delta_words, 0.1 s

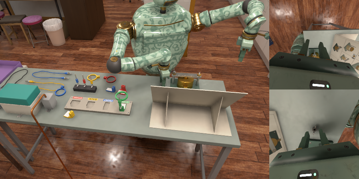R 144 807 943, -1 100 0, -18 -1 98, 33. L 562 610 908, 0 100 0, -41 1 -91, 33. Base. Camera 855, -3 67 74, 100 4 0

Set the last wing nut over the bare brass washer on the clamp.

R right 1 down 11 away 1 cw 1 tipleft 1 L right 0 tipaway 0 B500500500
